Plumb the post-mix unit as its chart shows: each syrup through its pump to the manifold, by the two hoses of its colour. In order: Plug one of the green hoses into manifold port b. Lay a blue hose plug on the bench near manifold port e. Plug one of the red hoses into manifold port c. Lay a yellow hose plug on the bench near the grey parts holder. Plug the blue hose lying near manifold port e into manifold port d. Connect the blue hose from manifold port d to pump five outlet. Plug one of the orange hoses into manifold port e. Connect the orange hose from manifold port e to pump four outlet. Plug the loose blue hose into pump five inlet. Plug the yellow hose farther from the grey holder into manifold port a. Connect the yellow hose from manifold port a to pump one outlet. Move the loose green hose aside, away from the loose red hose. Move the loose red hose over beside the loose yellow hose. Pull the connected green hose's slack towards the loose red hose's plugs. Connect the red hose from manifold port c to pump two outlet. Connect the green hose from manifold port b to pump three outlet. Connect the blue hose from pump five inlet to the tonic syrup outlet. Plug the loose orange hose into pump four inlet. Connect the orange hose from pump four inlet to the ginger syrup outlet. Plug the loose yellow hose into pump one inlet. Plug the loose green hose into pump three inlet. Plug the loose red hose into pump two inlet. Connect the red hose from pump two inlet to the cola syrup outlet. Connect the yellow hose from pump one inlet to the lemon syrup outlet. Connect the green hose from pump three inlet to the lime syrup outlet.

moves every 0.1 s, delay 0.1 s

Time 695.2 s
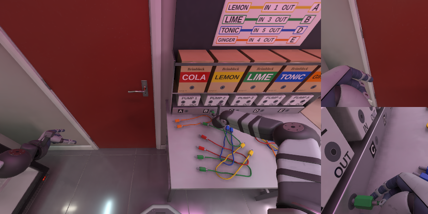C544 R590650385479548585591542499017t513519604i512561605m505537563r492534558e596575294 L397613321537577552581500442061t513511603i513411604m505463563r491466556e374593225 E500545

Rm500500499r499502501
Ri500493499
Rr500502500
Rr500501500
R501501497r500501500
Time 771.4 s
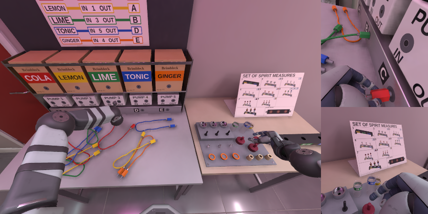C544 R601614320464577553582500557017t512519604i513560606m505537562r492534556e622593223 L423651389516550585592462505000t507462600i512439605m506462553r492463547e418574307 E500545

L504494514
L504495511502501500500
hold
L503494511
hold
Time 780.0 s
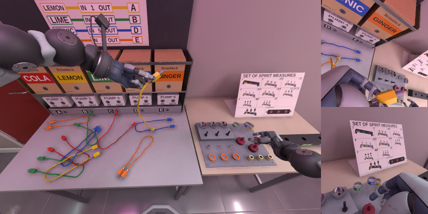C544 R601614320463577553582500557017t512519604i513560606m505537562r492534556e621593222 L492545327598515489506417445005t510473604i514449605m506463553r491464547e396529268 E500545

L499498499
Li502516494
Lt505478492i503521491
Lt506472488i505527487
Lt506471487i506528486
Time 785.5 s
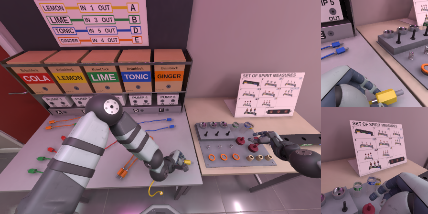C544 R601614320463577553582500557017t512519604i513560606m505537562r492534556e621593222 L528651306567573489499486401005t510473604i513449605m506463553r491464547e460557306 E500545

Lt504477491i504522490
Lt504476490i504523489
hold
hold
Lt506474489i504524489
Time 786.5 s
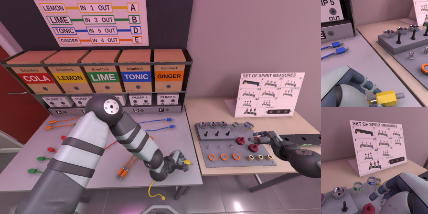C544 R601614320463577553582500557017t512519604i513560606m505537562r492534556e621593222 L528651306567573489499486401004t508473604i514449605m506463553r491464547e460557306 E500545

Lt508474489i504524489
L498493499499500499500t508475490i504523490
L495481500498500497500t508476490i504522490
L493468500496499496500t507477491i504521491
L492457500494498494500t506479492i504520492
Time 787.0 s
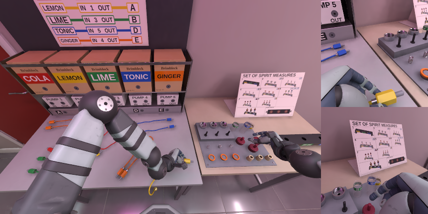C544 R601614319463577553582500557017t512519604i513560606m505537562r492534556e621593222 L527646306569571487499484401005t510473604i513449605m506463553r491464547e457554306 E500545

L491451500493498493500t505479492i504519492
L491450501493498492500t504480493
L491450501493498492500i501519492
L491451501493498493500t506477491i495521490
L491451501493498493500t510471486i497527485
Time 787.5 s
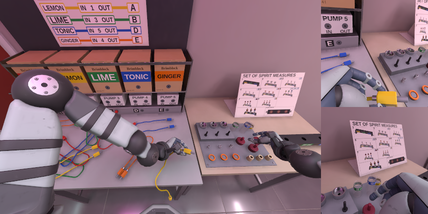C544 R601614320463577553582500557017t512519604i513560606m505537562r492534556e621593222 L524622307577561483500472404002t508472604i521451605m506463553r491464547e440536299 E500545

L491450500493497493500t510472487i504526487e465479476
L491451500493497493500t508474489i504523489e467482475
L492451502493497493500t507477491i503520491e470485474
L493452504492497493500t506479492i503518492
L493453506492497494500t505481493i500517493
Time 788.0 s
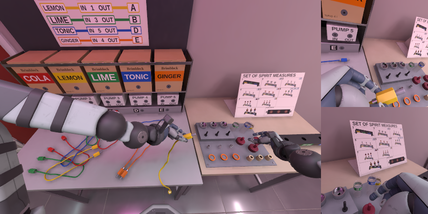C544 R601614320463577553582500557017t512519604i513560606m505537562r492534556e621593222 L520593309586546480501458409004t511473604i517449605m506463553r491464547e422525286 E500545

L494455507493496494500t506482494
L494455508493496494500t506480492i500518492
L494456509492496495500t506478491i504519492
L494455509492496495500t504477491i504520492
L495456508492496494500t504473488i503525488
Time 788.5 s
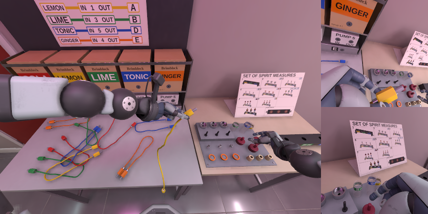C544 R601614320463577553582500557017t512519604i513560606m505537562r492534556e621593222 L517568313592534480503445416005t513473604i517448605m506463553r491464547e412521275 E500545

L495456508492496494500t505472487i501528486
L495456509492496495500i503527486
L494457509493496495500i504526487
L495462511494495496500t506474488i505525488
L495468516495495496500t505475489i505524489
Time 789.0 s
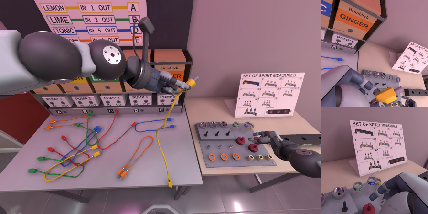C544 R601614320463577553582500557017t512519604i513560606m505537562r492534556e621593222 L515545319596522484503433426004t512473604i513448605m506463553r491464547e409519270 E500545

L496477520496496497500t505476490i504523489
L497487522498497498500t504477491i504523490
L498494522499497499500i504522490
L498498522500497500500
L498499519t505478491i502522490
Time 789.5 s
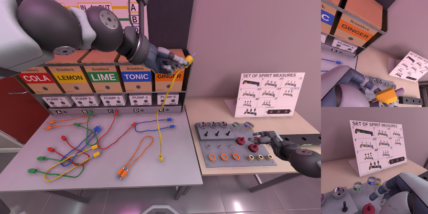C544 R601614320463577553582500557017t512519604i513560606m505537562r492534556e621593222 L514536331598518489506429430004t511473604i515448605m506463553r491464547e413518271 E500545

L499499513500499500500
L499499507500499500500
L498499502t506476490i502524489
hold
hold
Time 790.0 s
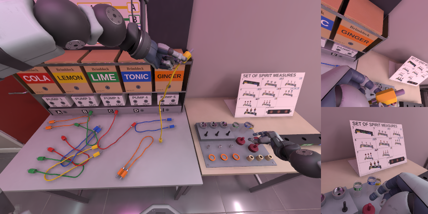C544 R601614319463577553582500557017t512519604i513560606m505537562r492534556e621593221 L514536337598519491507429430004t510473604i515449605m506463553r491464547e416518274 E500545

L499500499
hold
Li504523490
Lt507477491
hold
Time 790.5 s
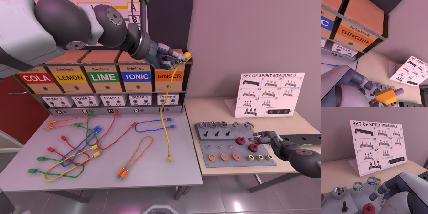C544 R601614320463577553582500557017t512519604i513560606m505537562r492534556e621593222 L514536337598519491507429430004t510473604i513448605m506463553r491464547e416518274 E500545

hold
L500511498502501501500t504478491i504522490
L502524498504503503500
L504534499506504505500
L505539499507504506500t505477491i503523490
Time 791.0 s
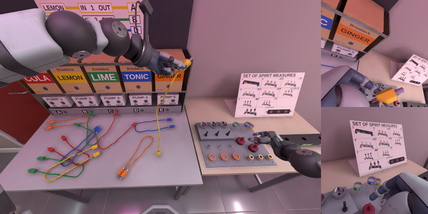C544 R601614320463577553582500557017t512519604i513560606m505537562r492534556e621593222 L515543337597522489507432427005t511473604i515448605m506463553r491464547e416519275 E500545

L506543499507504506500t506476490i503524489
L505543499507504506500e505508514
L505542498507504507500
L505542498508504507500
L506542498508504507500t504476491i504523490
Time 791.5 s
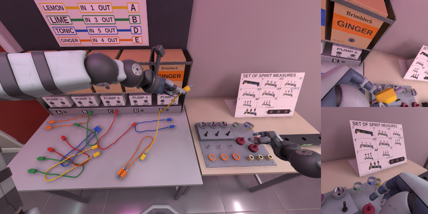C544 R601614320463577553582500557017t512519604i513560606m505537562r492534556e621593222 L519567336592535485509444418005t511473604i513448605m506463553r491464547e419522281 E500545

L506543498507504507500
L505543498507503507500
L505542499507503507500t504478491i502522490
L505543498507503507500t505480492i501521491
L505543497507502507500t506482493i501519492
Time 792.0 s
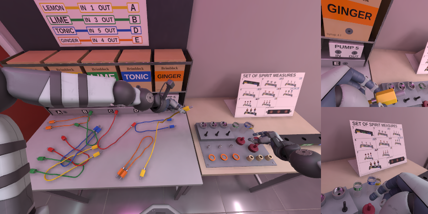C544 R601614319463577553582500557017t512519604i513560606m505537562r492534556e621593221 L522591336586549485509457410004t509472604i516448605m506463553r491464547e426526288 E500545

L506542495507502507500
L505542494506503507500t507483494
L505542491506503507500t508482493i497520491
L504542489506502507500t509481492i497521490
L503541488506502507500t509480492
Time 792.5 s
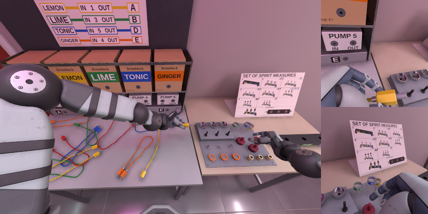C544 R601614319463577553582500557017t512519604i513560606m505537562r492534556e621593221 L525615333578562487509469405004t509472604i516449605m506463553r491464547e438532296 E500545

L503541488505502507500t508477491i502522490
L504542487505502507500t506473488i504525488
L504542487505501507500t505472487i504526487
L504541487505501507500t504472488e528526509
L503540487505502507500t503472488i505525488e526528508
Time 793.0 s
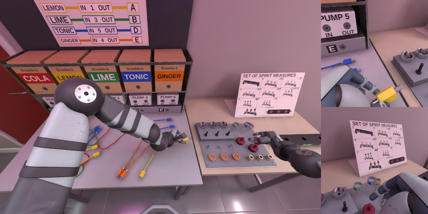C544 R601614319463577553582500557017t512519604i513560606m505537562r492534556e621593222 L527638327568573492509480402005t514473604i513449605m506463553r491464547e452543302 E500545

L502532489504501506500
L501521493503500504500t502473488
L500510496t502474489i505524489
Lt502475490
Lt502476490i504523489
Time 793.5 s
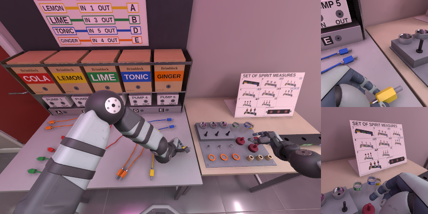C544 R601615319463577553582500557017t512519604i513560606m505537562r492534556e621593222 L528651323563578495509486401005t513473604i513449605m506463553r491464547e462553305 E500545

Li504522490
L499499499t502477491
hold
hold
hold
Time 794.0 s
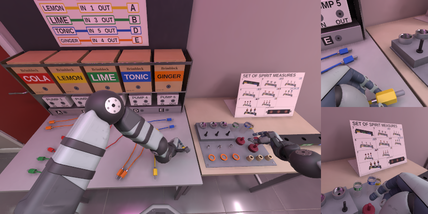C544 R601615319463577553582500557017t512519604i513560606m505537562r492534556e621593222 L528651323563578495509486401004t509473604i515449605m506463553r491464547e462553305 E500545

Lt506478492
Li502521491
Lt507478492
L499500497500503500500t507479492i502520491
L499500492500507500500
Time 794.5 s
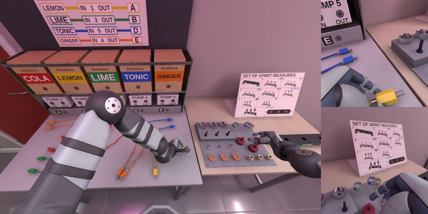C544 R601615319463577553582500557017t512519604i513560606m505537562r492534556e621593222 L528651323563578494508486401005t510473604i514449605m506463553r491464547e462553305 E500545

L499501487500512501500
L499502484501517501500t506476490i501523489
L499502481501520501500t506474489i501524488
L499502480500520501500t507474489i502525488
L500501480500520501500
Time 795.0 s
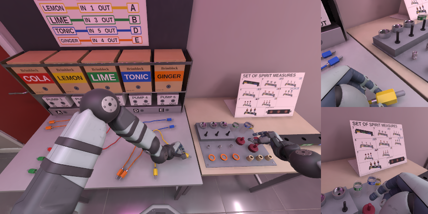C544 R601614319463577553582500557017t512519604i513560606m505537562r492534556e621593222 L528653315557579478481486403004t510473604i515449605m506463553r491464547e459552305 E500545

L500502480500520501500i504524488
L500504481501519501500t506475490i504523490
L502508482501518502500t505476490i504522490
L503510485501515503500t505477491i504521491
L503510490501509502500
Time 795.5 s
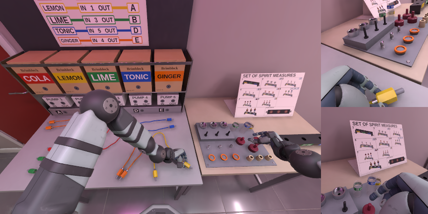C544 R601614319463577553582500557017t512519604i513560606m505537562r492534556e621593221 L529656305543581461449486415005t511473604i514449605m506463553r491464547e459553306 E500545

L501508494501504501500t505478491
hold
L499500499
L499499499500500500500t503477491
Lt503476490i505522490
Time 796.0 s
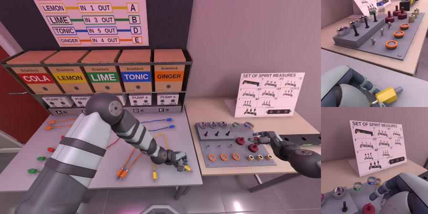C544 R601614319463577553582500557017t512519604i513560606m505537562r492534556e621593221 L529658303540582459444486418005t512474604i513449605m506463553r491464547e461556306 E500545

hold
Lt502485495i503514495
Lt501497499i501503499
Lt501500500i500499500
Lt500501500
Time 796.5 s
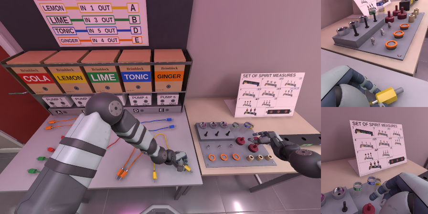C544 R601615319463577553582500557017t512519604i513560606m505537562r492534556e621593222 L529658303540582459444486418007t512474604i513448605m506463553r491464547e461556306 E500545

Li499500500
Lt501501500i499500500
Lt501504500i500496500
Lt501508500i500492500m500502503r500501503
Lt501509499i500488499m500501506r500502505
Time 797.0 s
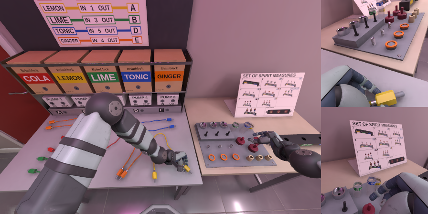C544 R601615319463577553582500557017t512519604i513560606m505537562r492534556e621593222 L529658303540582459444486418011t512478605i513445605m506463553r491464547e461556306 E500545

Lt500505500i500488499m500500507r500502506
Li500491499m500500505r500501505
Li500494500m500500504
Lr500500502
Li499498501
L499496499i499499501
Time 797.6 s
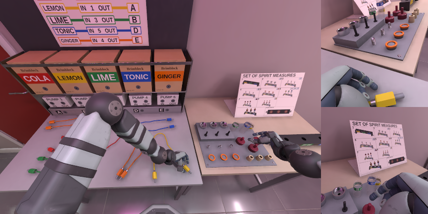C544 R601615320463577553582500557017t512519604i513560606m505537562r492534556e621593222 L529658303540582459444486418023t513484605i513433604m506464562r491466555e461556306 E500545

L499487499i499500501
L500477499i500504501
L499468498i500505500
L499463498
L499462499
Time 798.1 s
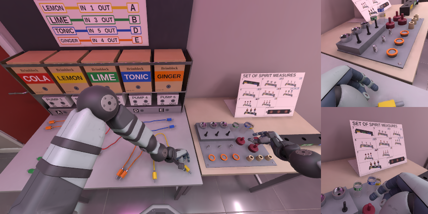C544 R601615319463577553582500557017t512519604i513560606m505537562r492534556e621593221 L529649303540582459444486418022t512484605i512435606m506464562r491466555e459547303 E500545

L499466499i500501500
L499474499
L500483499
L499492499
L499497499
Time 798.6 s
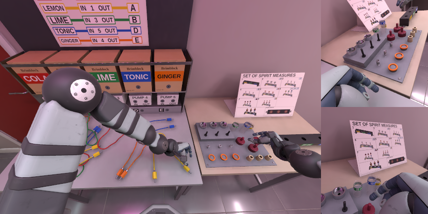C544 R601614320463577553582500557017t512519604i513560606m505537562r492534556e621593222 L529634303540582459444486418021t512484605i512437605m506464562r491466555e456534297 E500545

hold
hold
L493503512500498499500t500497500i500503500
L486506527499495499500t501495499i501505499
L480507540497492498500t501484497i502515497m500500498r500500498
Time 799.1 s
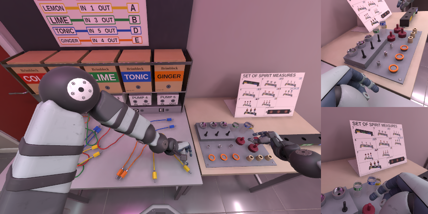C544 R601615320463577553582500557017t512519604i513560606m505537562r492534556e621593222 L528634305540582459445486418020t513484605i512438605m506464562r491466555e455534297 E500545

L477506547496490497500t500499500i500501500m499500500r500500501
L476505550496488496500t501490498i501509498m500500499r500500499
L476504551496487496500t499506501i499493501m500500501r500500501
L475503551497487496500
L475502551497487496500t499507501
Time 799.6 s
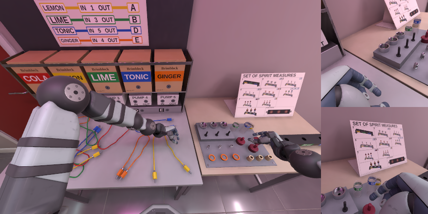C544 R601614319464577553582500557017t512519604i513560606m505537562r492534556e621593221 L518637330552577463461482410005t513474603i514447604m505464561r491466555e444543303 E500545

L475502551497486495500
L475502552497486495500
L476504550497486495500
L477507546497486495500
L481515539498488496500
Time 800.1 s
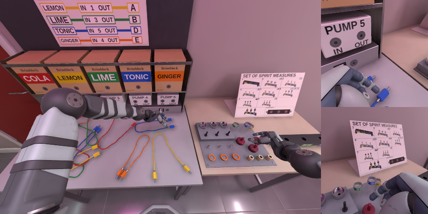C544 R601614319463577553582500557017t512519604i513560606m505537562r492534556e621593221 L506639359567569473483479404016t512481604i513440605m505464562r491466555e436554307 E500545

L484521532499489496500
L489520521499492497500
L493516512500494498500
L497508505
hold
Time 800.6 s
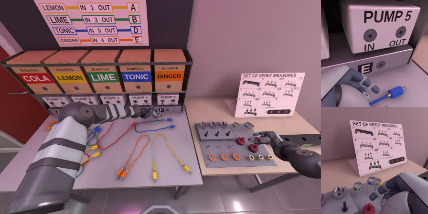C544 R601614319463577553582500557017t512519604i513560606m505537562r492534556e621593221 L499647375574565482498476403016t512481604i513440605m505464562r491466555e435568309 E500545

L499499498500500500500
hold
L500499499
L507501502500499501500
L516503505500498502500
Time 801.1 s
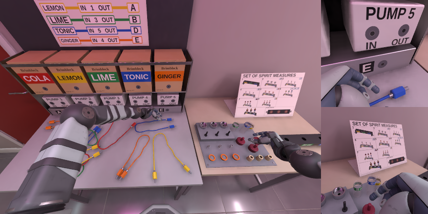C544 R601614319463577553582500557017t512519604i513560606m505537562r492534556e621593221 L499649376575564484500476403016t512481604i513440605m505464562r491466555e435569310 E500545

L523505506500498502500
L525507507500498503500
L518510505
L509513502500499501500
L501514500
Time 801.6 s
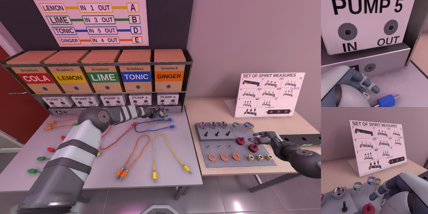C544 R601615319463577553582500557017t512519604i513560606m505537562r492534556e621593221 L510653379572567486503476403016t512481604i513440605m505464562r491466555e446574310 E500545

L499513499
L499510499
L499507499
hold
L499503497i499498501
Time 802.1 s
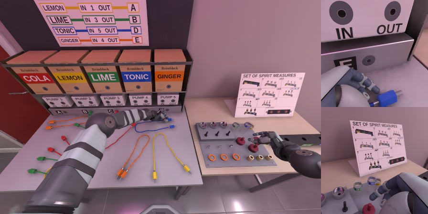C544 R601614319464577553582500557017t512519604i513560606m505537562r492534556e621593221 L511659380573567487504476403015t512481604i513442605m505464562r491466555e448581310 E500545

hold
hold
Lt500499500i499499500
L500503497t500495500i499503500
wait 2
Lt500496500i499503500
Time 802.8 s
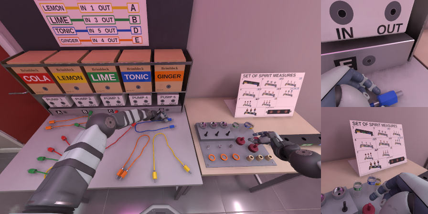C544 R601615319463577553582500557017t512519604i513560606m505537562r492534556e621593221 L510659380573567487504477403010t512477604i513445605m505464562r491466555e448581310 E500545

Lt500501500
Lt500496499i500503499
Lt502483495i503514495m500500498r500500498
Lt503472488i504524489m500500497
Lt504469485i505526486r500500497
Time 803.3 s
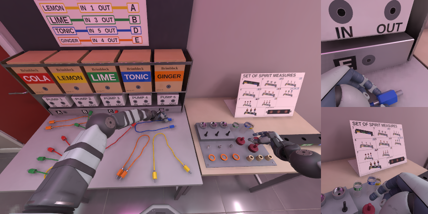C544 R601614319463577553582500557017t512519604i513560606m505537562r492534556e621593221 L511659380573567487504476403006t513475604i514448604m505464562r491466555e448581310 E500545

L499500498i504527486m500500497
L499496499m500500497r500500498
L498492499t503471486r500500498
L498486499t503474488i505525488m500500497r500500498
L499484499t502482493i503518493r500500498
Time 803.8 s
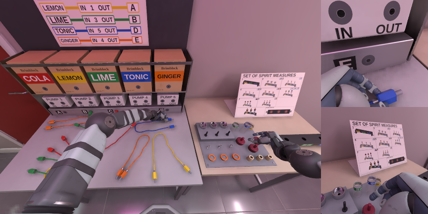C544 R601615319463577553582500557017t512519604i513560606m505537562r492534556e621593221 L510658379572568486504476403004t513473604i513448604m506464557r491466551e448579310 E500545

L499486499t502488496i502512496m500500498r500499498
L498490499m500499498r500499498
L498495499r500499498
L499498499501500499500
L499499499
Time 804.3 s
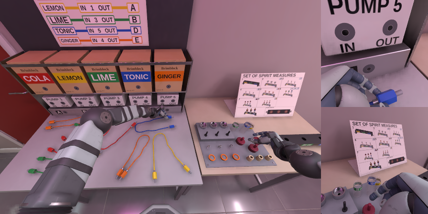C544 R601614319463577553582500557017t512519604i513560606m505537562r492534556e621593221 L510652380572568486504476403006t512474604i513448605m506463553r491465548e446574310 E500545

L499499499500500500500m500499499r500499499
hold
hold
L499487498501498500500
L498474498501496499500
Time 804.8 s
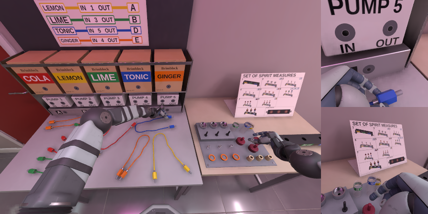C544 R601614319463577553582500557017t512519604i513560606m505537562r492534556e621593221 L510652380573567487504476403006t512474604i513448604m506462552r491464547e446575310 E500545

L496462496501494499500
L494455494501492498500
L486452489502488497500
L478454483503484497500
L472457479504482497500t502485495i502514495
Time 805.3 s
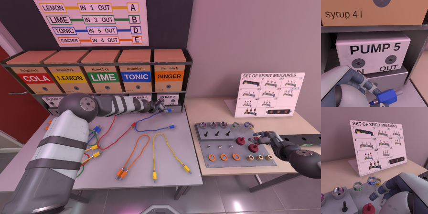C544 R601615319463577553582500557017t512519604i513560606m505537562r492534556e621593221 L507633378576565499517478404006t512474604i513448604m506462552r491464547e440555307 E500545

L470460477504481497500t502482494i503517494
L469462477504480496500t503479492i504520492
L470463477505480497500t503476490i504522490
L470465478504480498500t504473488i503525487
L471470480503480498500t506471486i501527485
